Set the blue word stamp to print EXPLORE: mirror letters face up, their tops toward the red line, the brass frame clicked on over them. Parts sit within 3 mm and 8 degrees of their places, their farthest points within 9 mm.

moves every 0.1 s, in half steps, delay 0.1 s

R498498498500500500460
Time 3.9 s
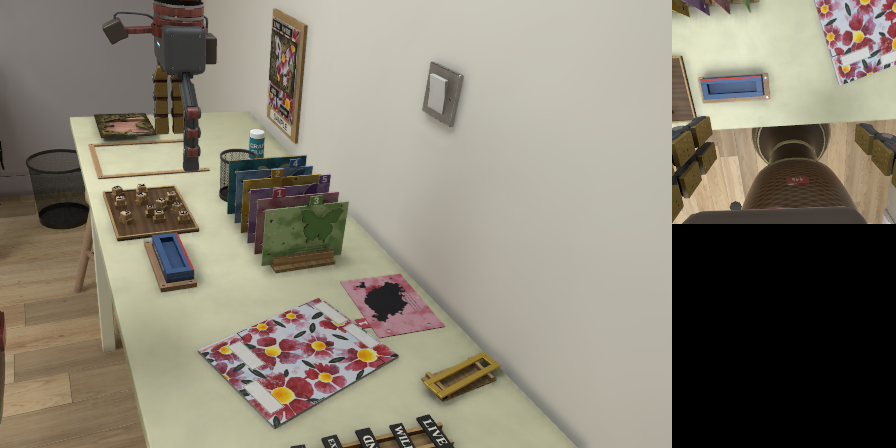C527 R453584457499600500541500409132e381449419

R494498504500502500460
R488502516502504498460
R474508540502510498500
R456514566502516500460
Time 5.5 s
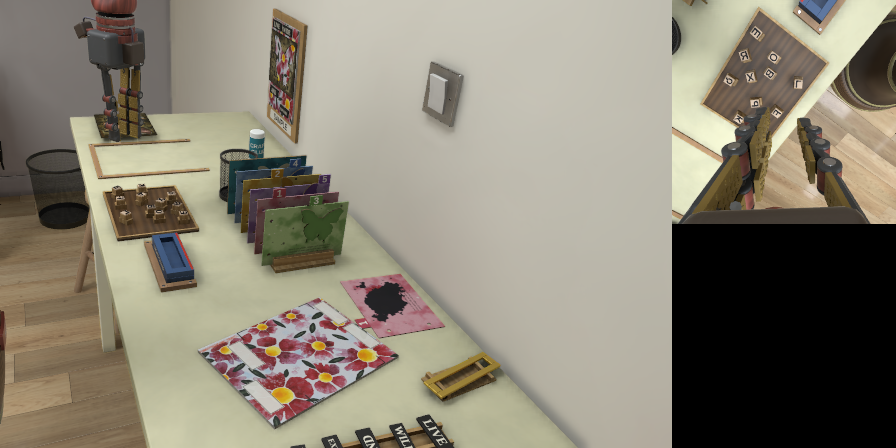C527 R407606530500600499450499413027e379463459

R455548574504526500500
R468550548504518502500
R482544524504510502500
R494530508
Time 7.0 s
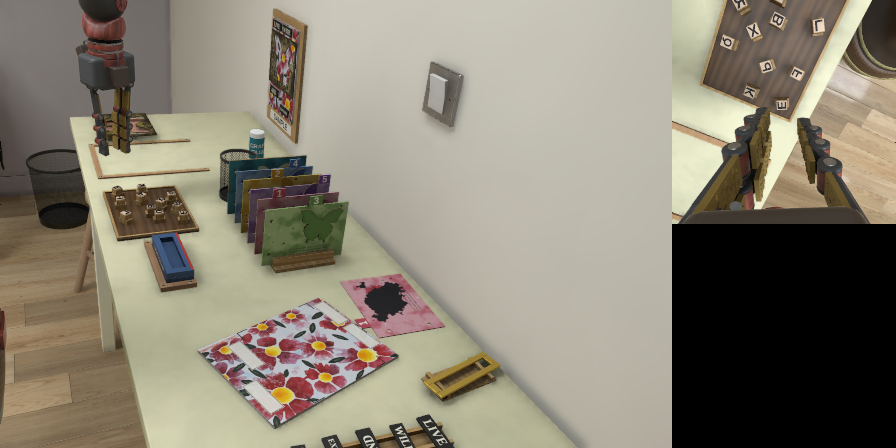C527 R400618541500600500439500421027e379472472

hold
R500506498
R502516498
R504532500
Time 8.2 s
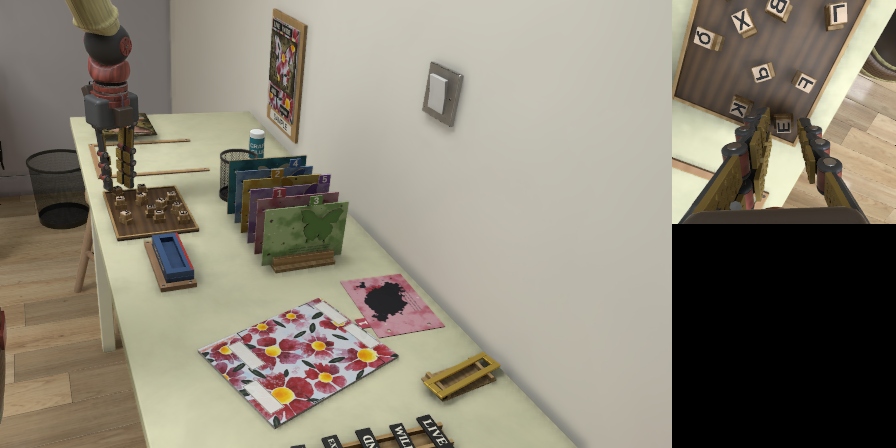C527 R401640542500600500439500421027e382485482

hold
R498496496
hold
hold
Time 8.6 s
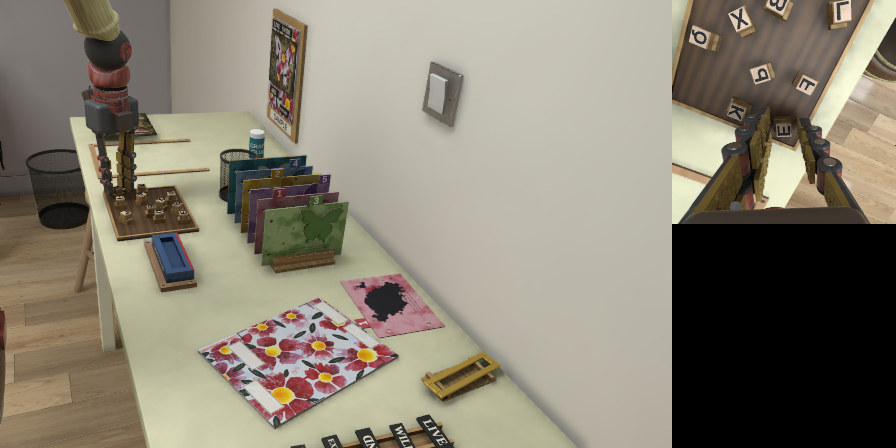C527 R401640542500600500439500421027e382485483

hold
R498496500500502500484
hold
hold
hold
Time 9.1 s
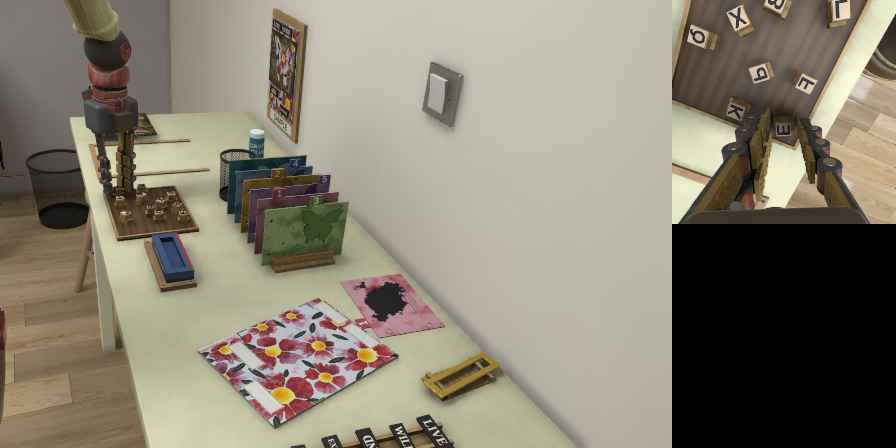C527 R401640542500600500438500422027e382485483

hold
hold
hold
hold
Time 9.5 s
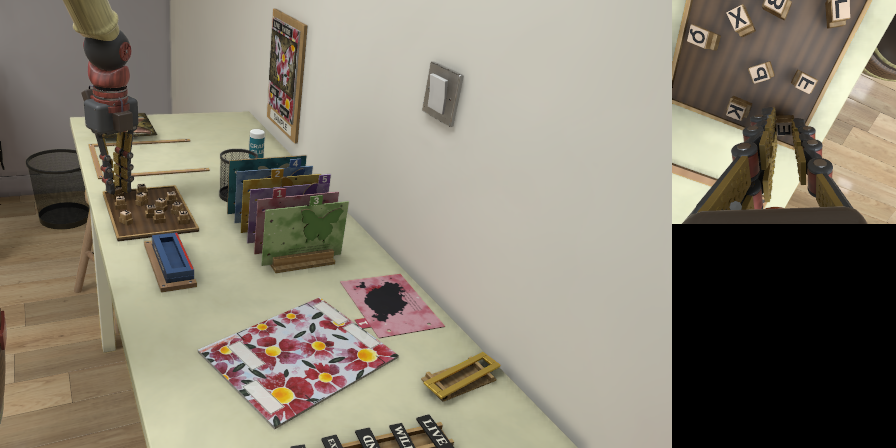C527 R401640542500600500438500422016e382485483

R498484498
R500468496500496498495
R506446486500486498500
R516434472500470500500
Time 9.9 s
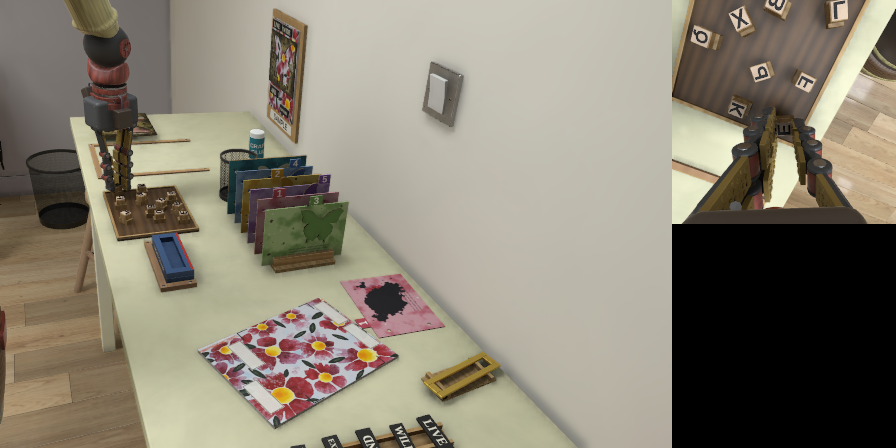C527 R401637542501600500440500420015e381481480

R536436446498446500500
R551448422498424500500
R559464410498408500500
R559472410498400500500
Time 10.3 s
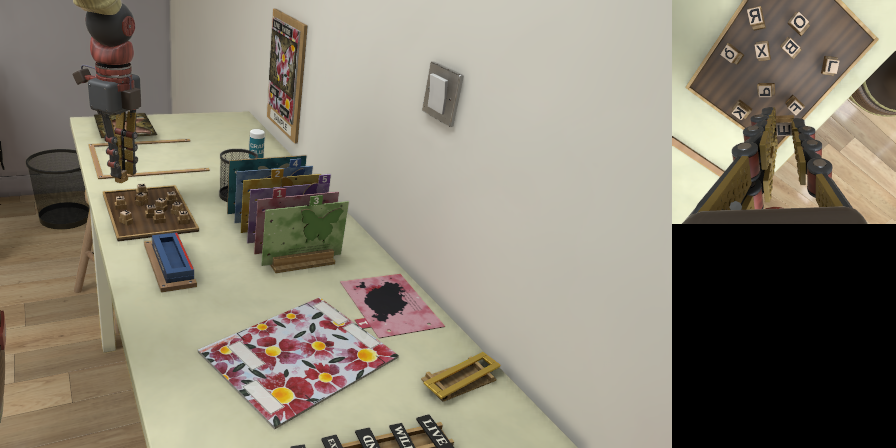C527 R409625530500600501478501402015e385472467

R557478414498396498500
R557482416498394498500
R555486416498394498500
R555488416498394498500
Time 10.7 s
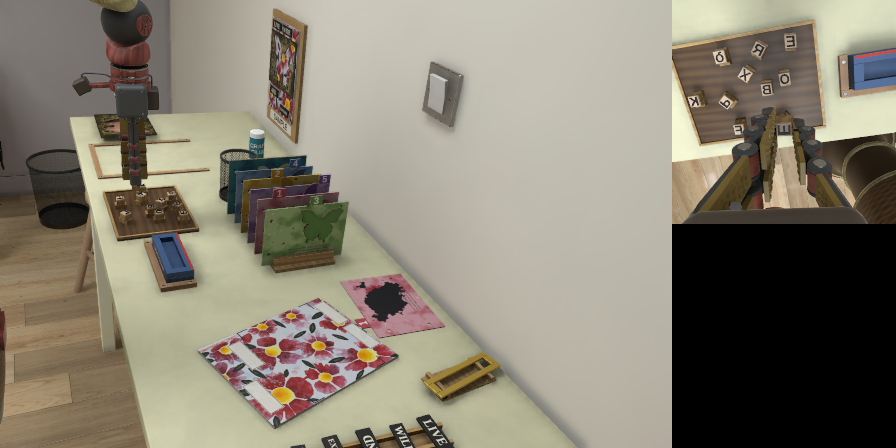C527 R421621513500600501550501413015e390467457

R555490416500394498500
R557494414500394498500
R557498410498396498500
R559500410498400496500
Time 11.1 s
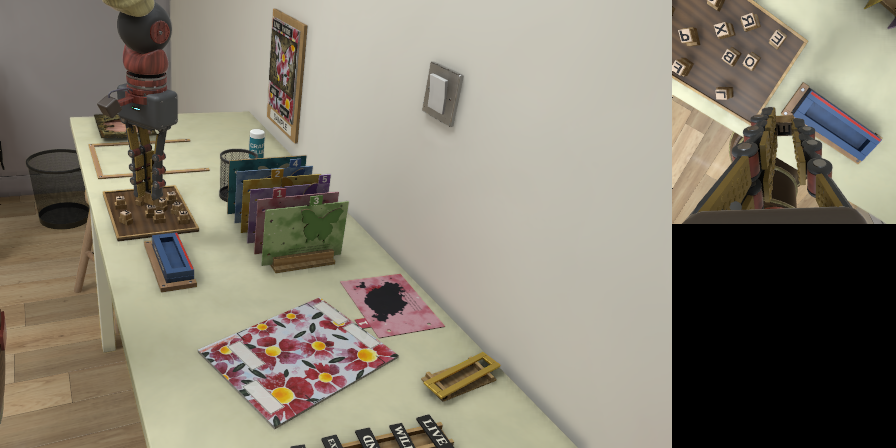C527 R433620496499600501596501471015e395464447

R555506416498412496500
R551514424498426498500
R540524440498442498500
R528532456498458498500
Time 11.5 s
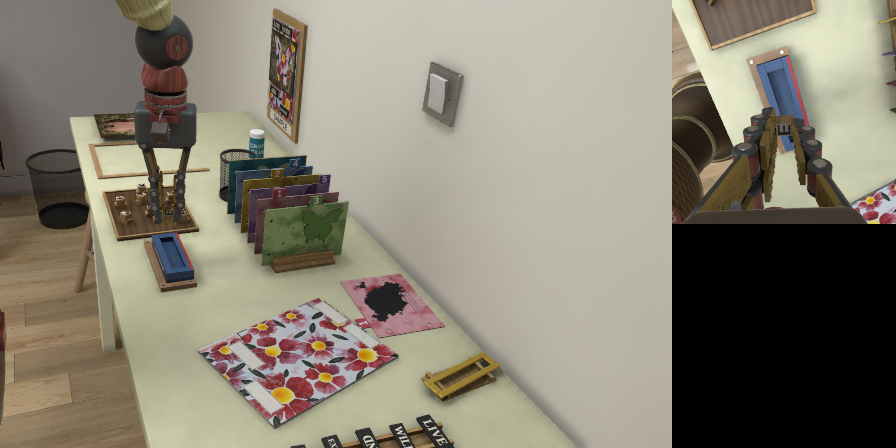C527 R444622479499600501596501529015e401465441

R514530476498476498500
R506522492500490498500
hold
hold
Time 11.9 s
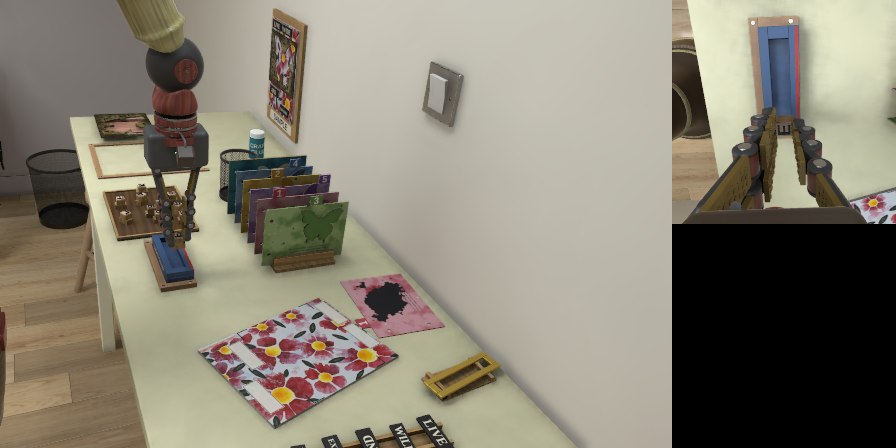C527 R447628475500600500590500543015e405468442

R498498498500500500500
hold
R500498498
R498498496500500498500
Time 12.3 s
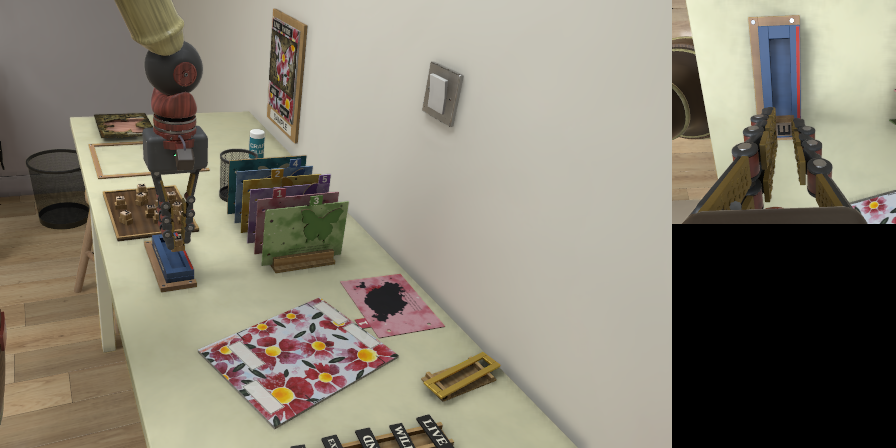C527 R447629475500600500590500543015e405469442

R498502494
R496508490500500498500
R498516490
R500520490
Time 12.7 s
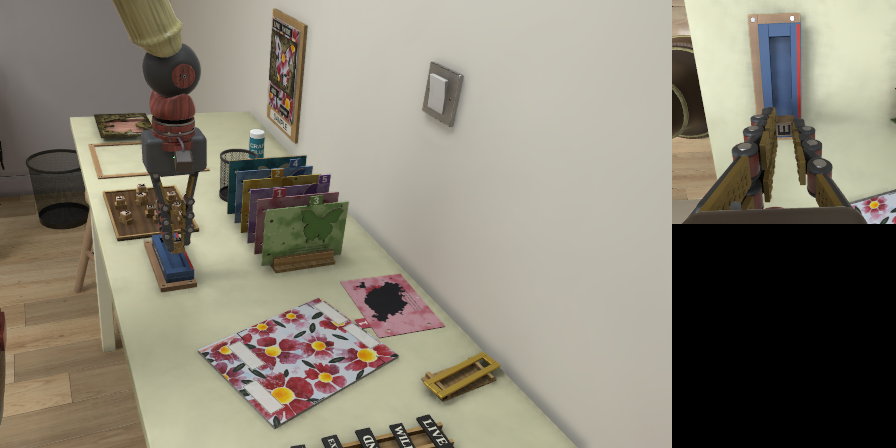C527 R447630474501600500590499543015e406469443

R502520492
R502518494
R500516492
R500514492
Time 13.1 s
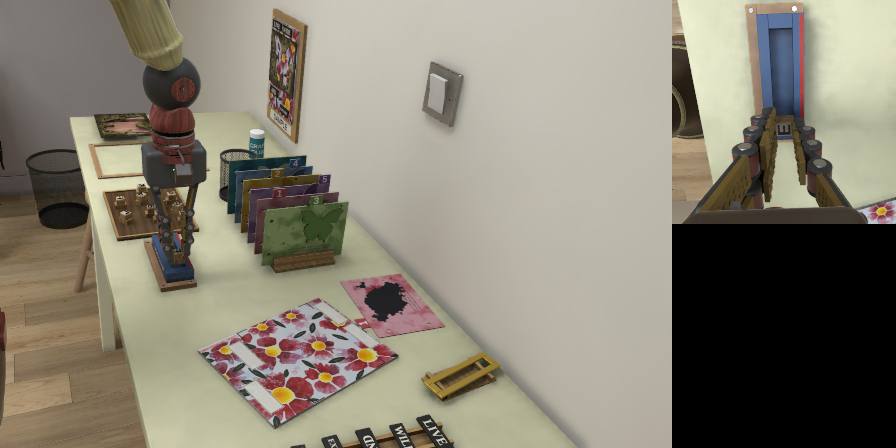C527 R447635473501600500590499543015e408472444

R500510494
R500504496
R500500496
hold
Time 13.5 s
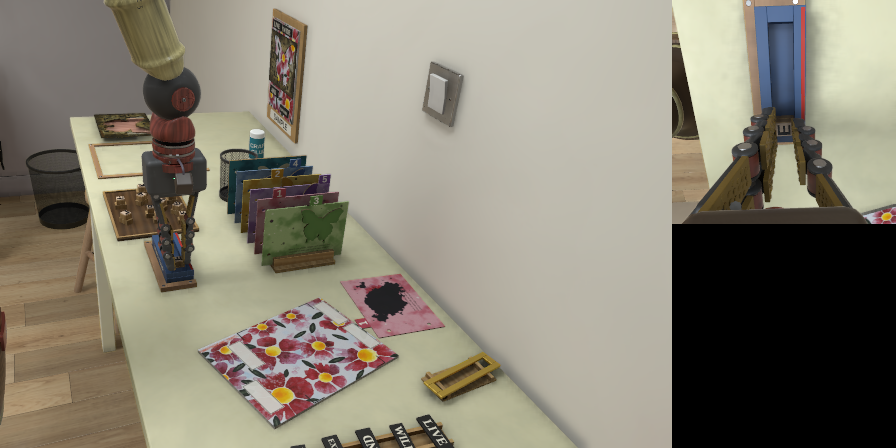C527 R448637473501600500590499543015e409473444

hold
hold
R500498498500500500513
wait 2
R498496498
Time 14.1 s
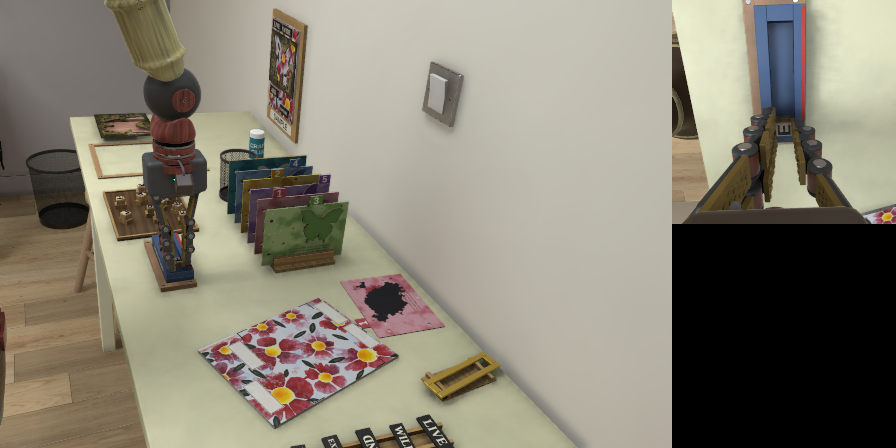C527 R448637473501600500590499543016e410474445

hold
hold
hold
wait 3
R500484498500500500496
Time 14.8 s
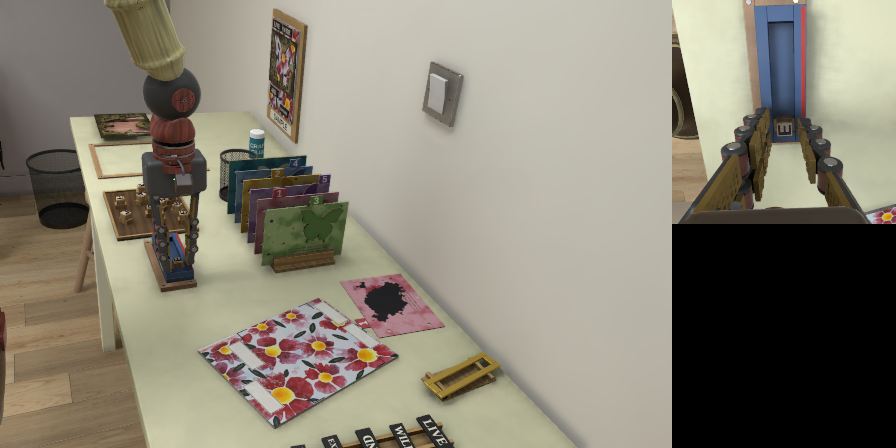C527 R448637473501600500590499543028e409474445

R498468502500502502500
R490450524500510502500
R478442552500518500500
R469448588500530500500
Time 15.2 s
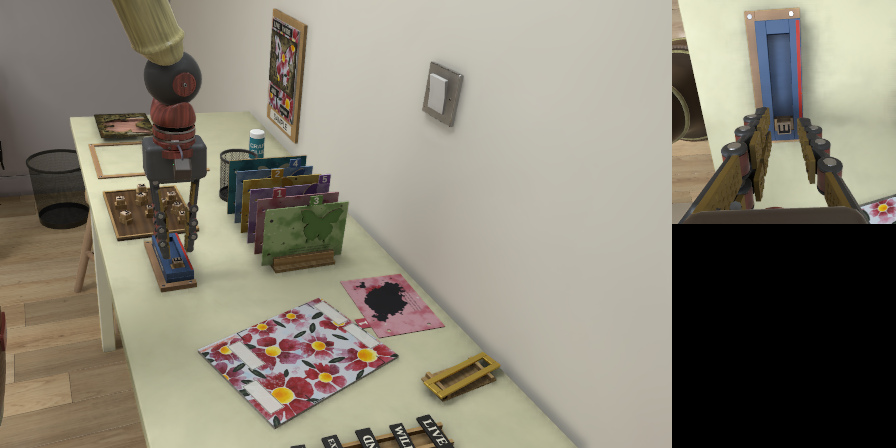C527 R446629478501600500593500537024e404469444

R461462612502538502500
R457478626502544502500
R455488628502548502500
R455496626502550502500
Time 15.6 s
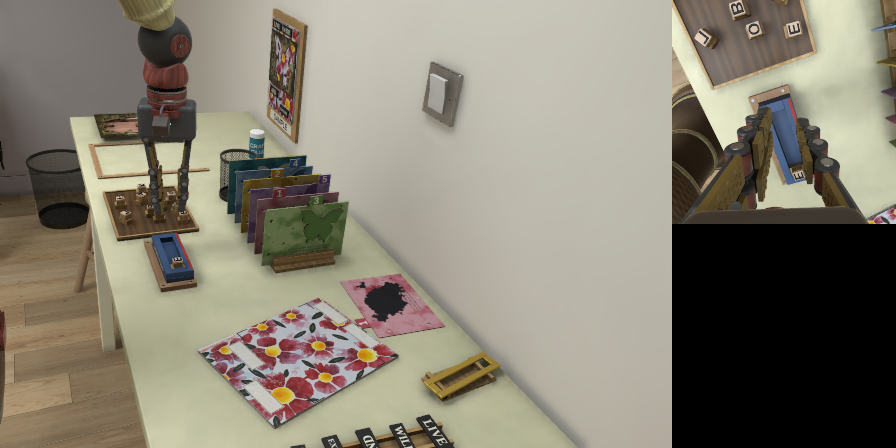C527 R437624503501600499600499508024e397469455

R455502624502548502500
R459512614502542500500
R465522598502534500500
R475534572504524502500
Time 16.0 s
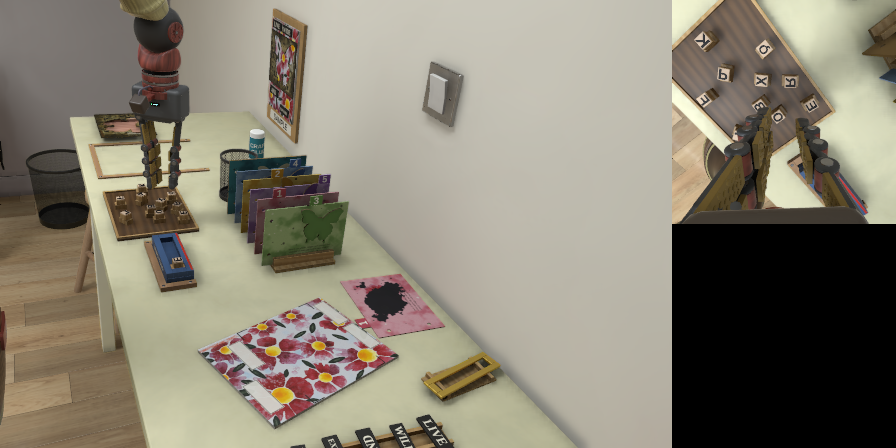C527 R429626526501600498598499478024e394476468

R482540546504516502500
R492534520502510500500
R496522506502504500500
R500510498
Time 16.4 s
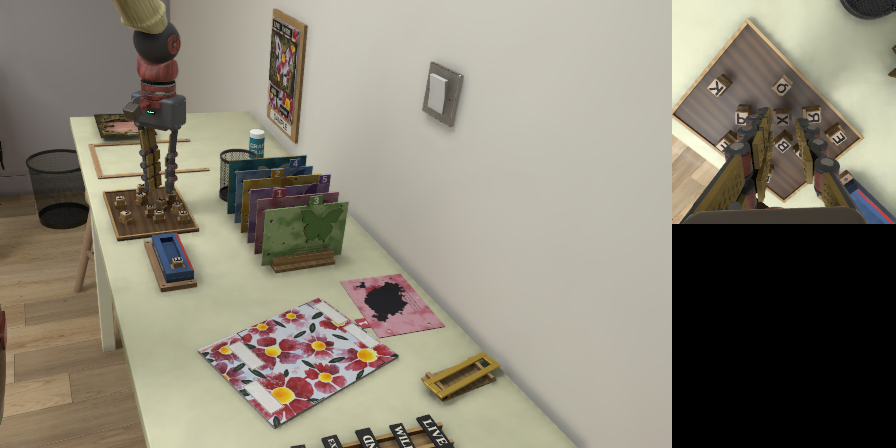C527 R426634533500600499595499470024e395482475

R500502496
hold
hold
R496510494
R494522492
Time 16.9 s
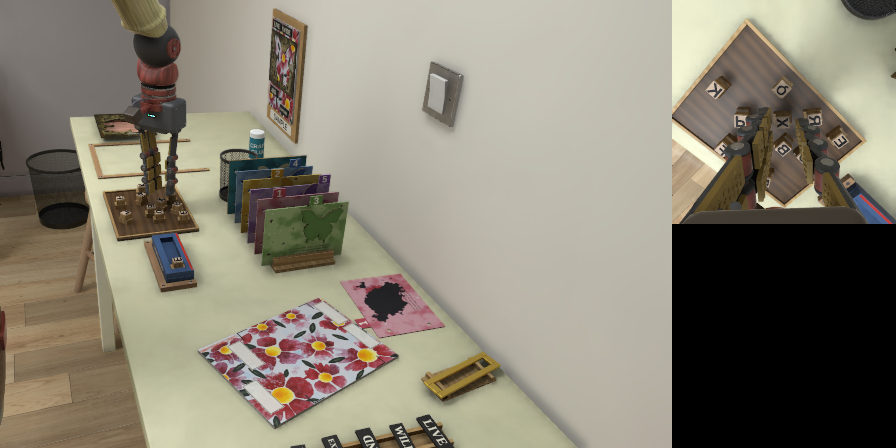C527 R426634533500600500595500470024e395482475

R494528492
R498524496502500500500
R500512498
R500502498
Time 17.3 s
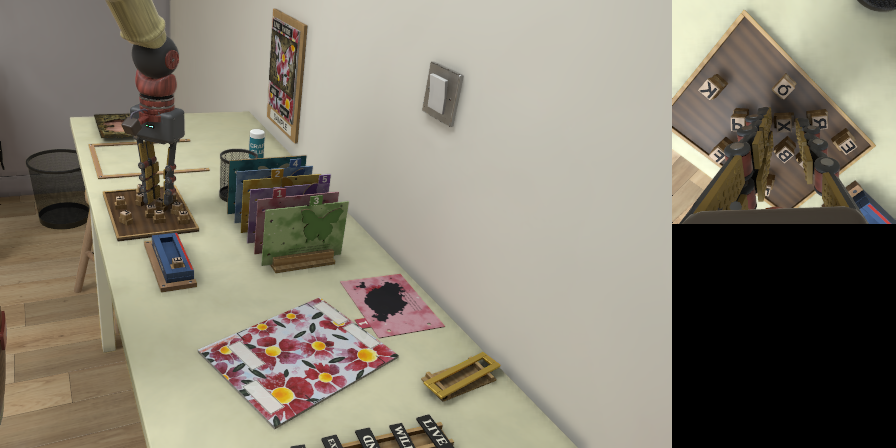C527 R425640532500600500595500470024e396486477

hold
hold
R498496496500500500487
hold
hold
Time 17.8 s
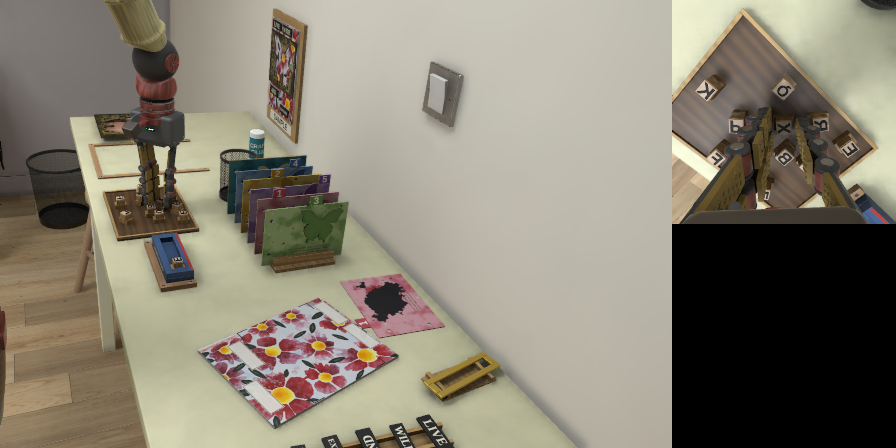C527 R425641532500600500595500470024e396485477

R500496498
hold
hold
hold
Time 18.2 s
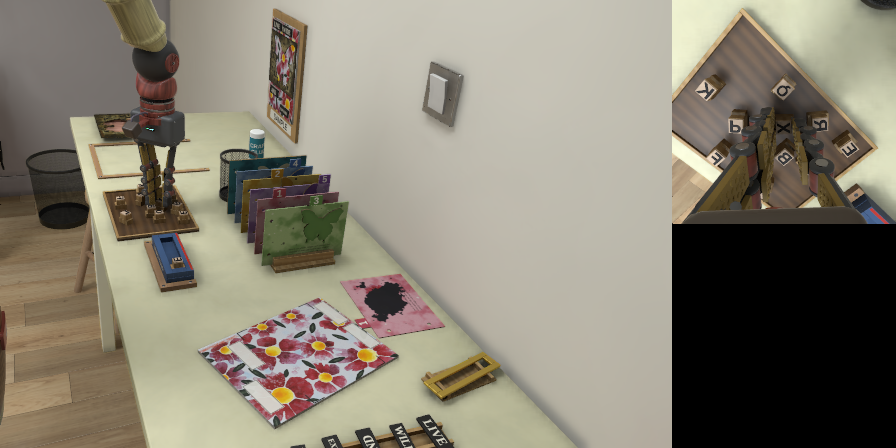C527 R426640532500600500595500470016e396486477

hold
hold
R498496498500500500495
hold
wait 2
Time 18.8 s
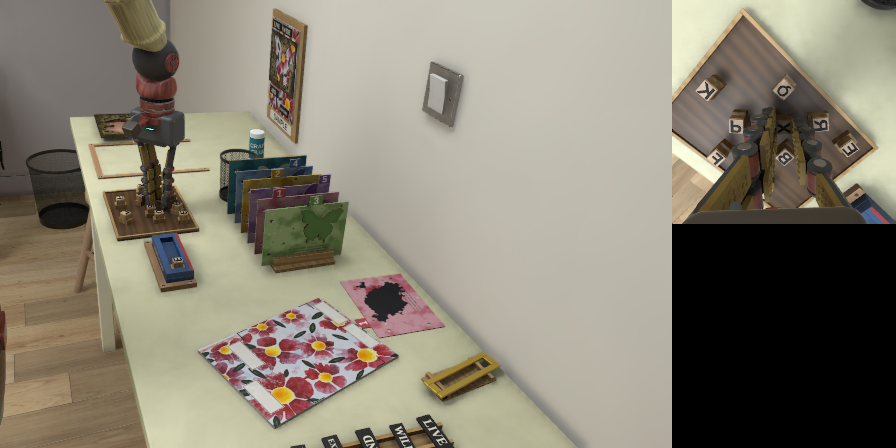C527 R425640532500600500595500470015e396486477

hold
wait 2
R500484498
R500470496502504500500
R504446488502516500500
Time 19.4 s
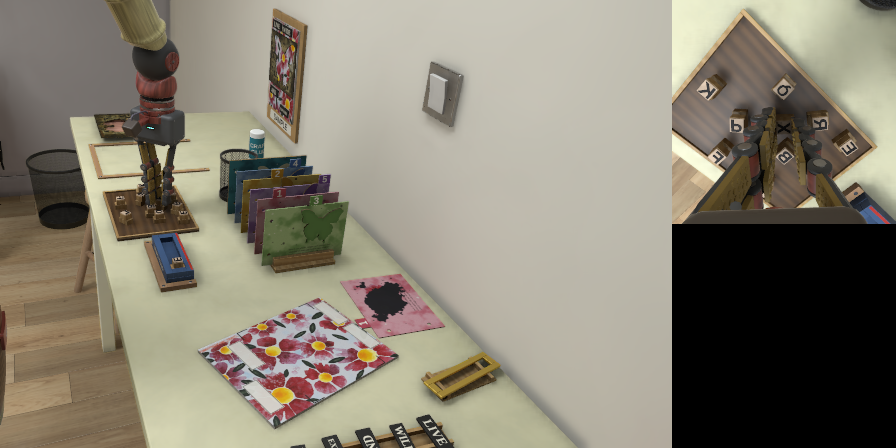C527 R426638532500600500595500469015e396484476

R506432472500534500500
R516432448500562500500
R523448424498584502500
R529464414498598502500
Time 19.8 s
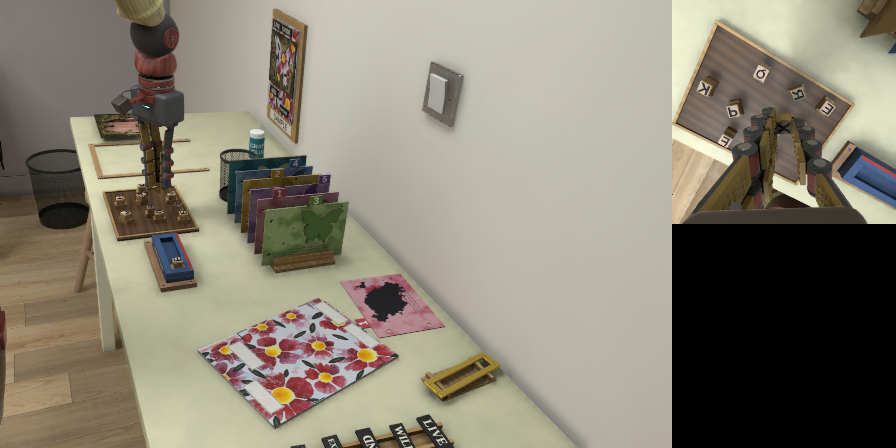C527 R429626523500600501576501435015e394474465

R531474416498604500500
R529482418498606500500
R527484418500606500500
R525488418500606500500
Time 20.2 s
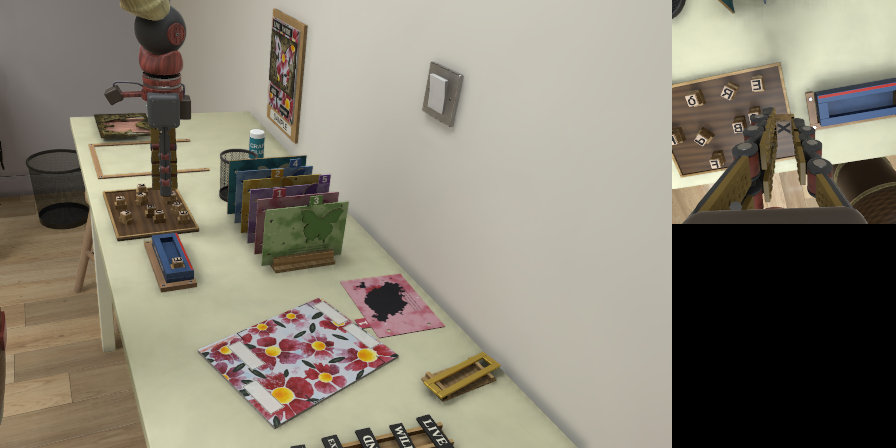C527 R435622506500600501511501401015e396468455

R525492418498606500500
R527496416498604500500
R529500416498600500500
R527508420500590500500
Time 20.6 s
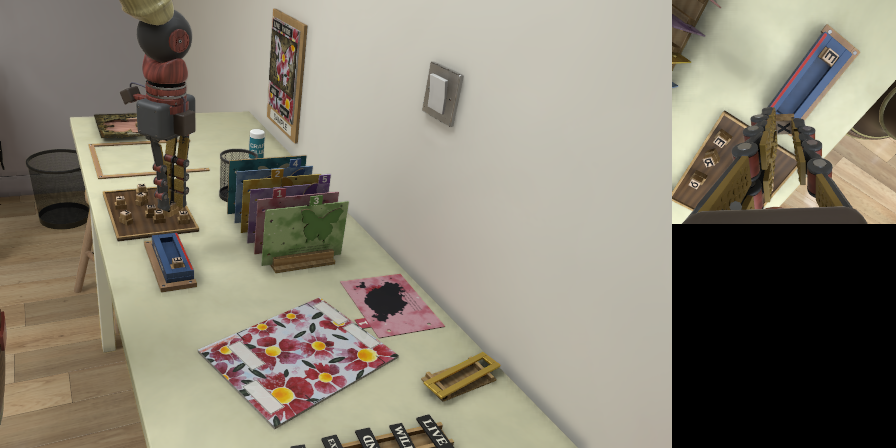C527 R441621489500600500441500419015e398466446

R523516426500576500500
R518526444498558498500
R512532462498542498500
R504530482498524498500
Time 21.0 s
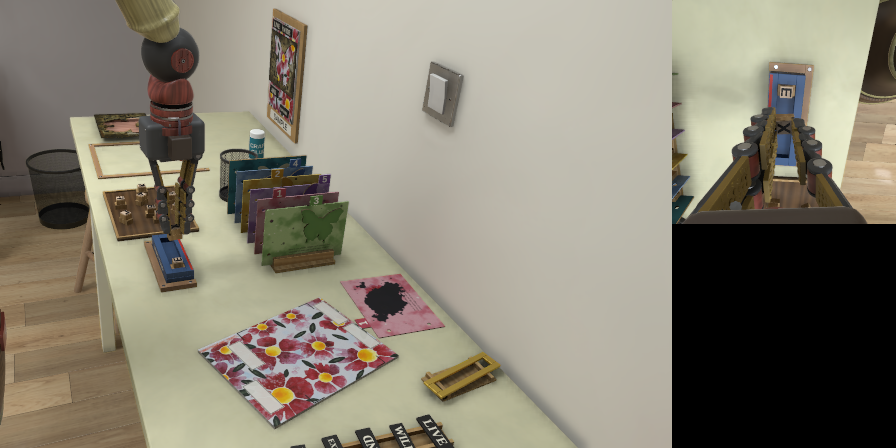C527 R446627478500600500412500453015e403468443

R500520494500510500500
R498510498
hold
hold
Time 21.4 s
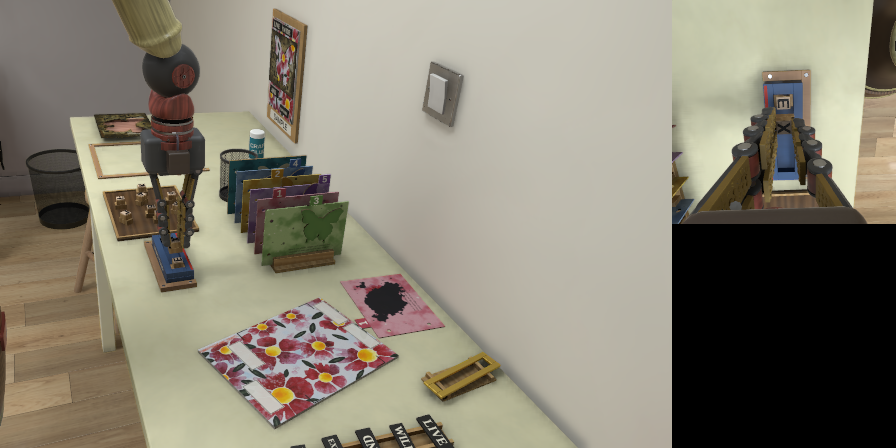C527 R446630477500600500410500457015e405470444

hold
R500502498498502504500
R502508500496502510500
R502514500
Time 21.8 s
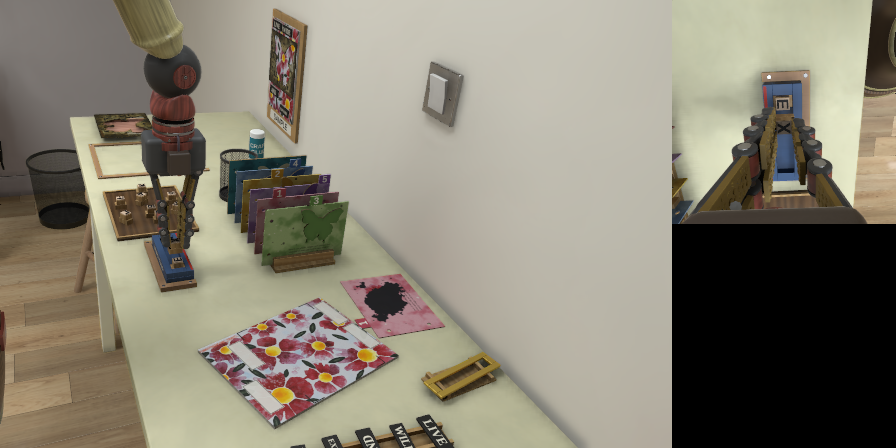C527 R446631477497600498409497458015e407471445

R500518500
R496518498
R496516496
R500512496
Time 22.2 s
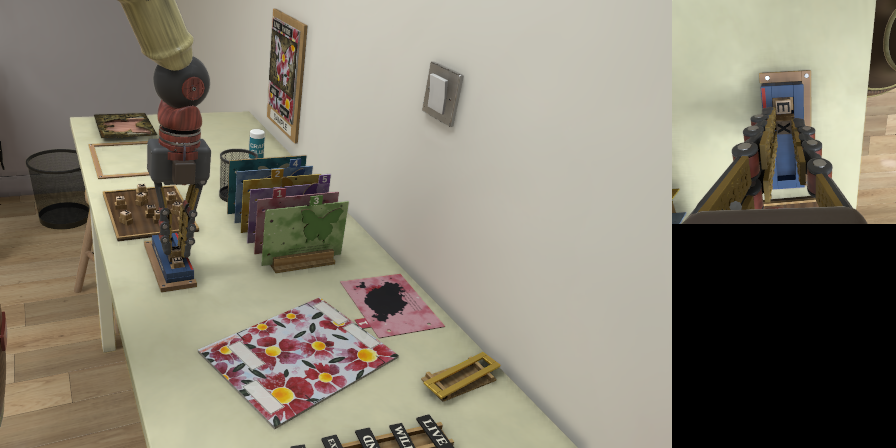C527 R446635477496600498409495458015e409474447

R502510494
hold
R500502496
hold
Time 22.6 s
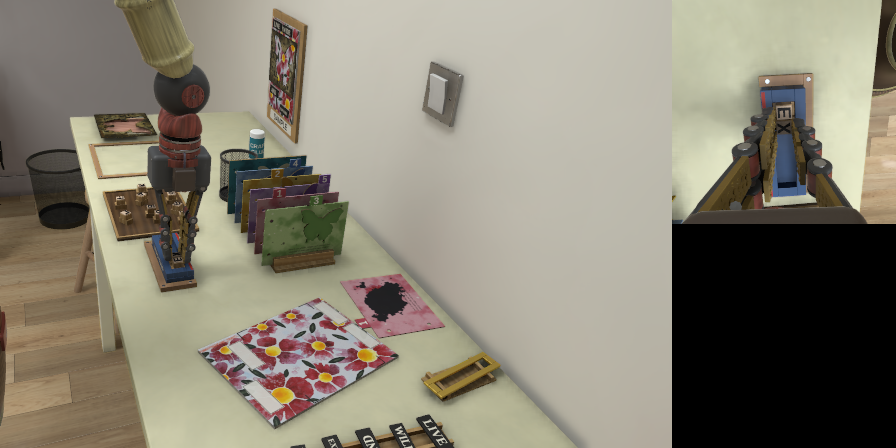C527 R446637477496600498409495458015e410475447

hold
hold
R498496498500500500513
hold
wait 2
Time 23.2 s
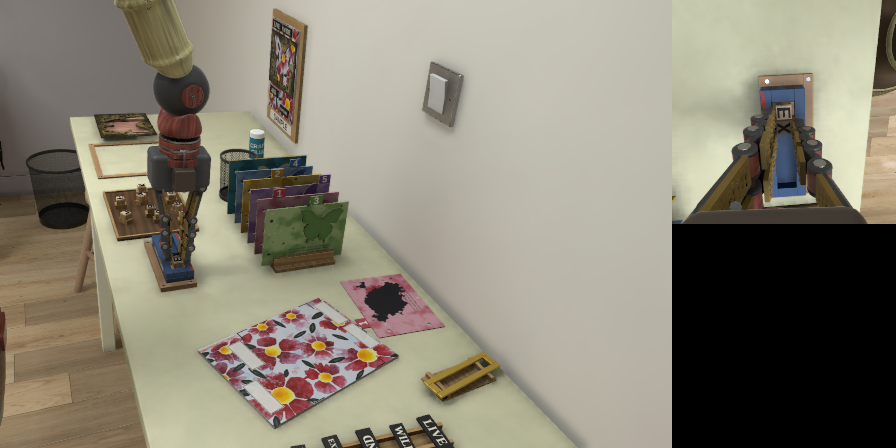C527 R446637477496600498409495458019e410475448

hold
hold
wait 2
R500484498502500496500
R498468502504498492500
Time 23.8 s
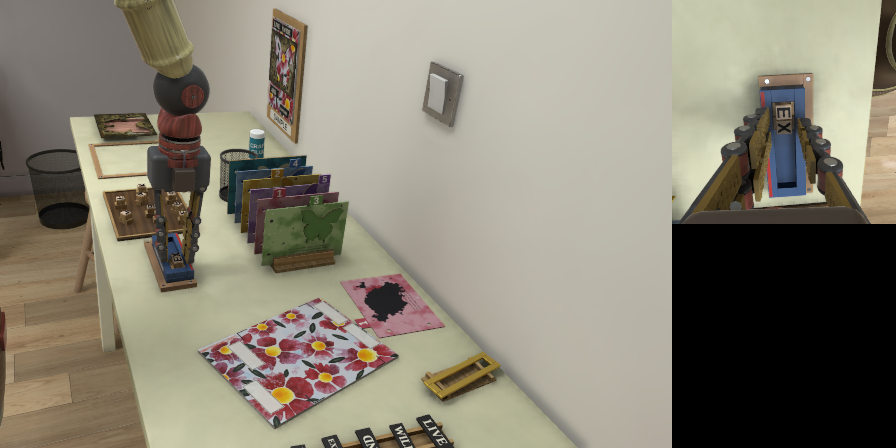C527 R446637477496600498409495458028e410474447

R484448526504490492500
R466442554502482496500
R453448590502472500500
R441464612500462502500
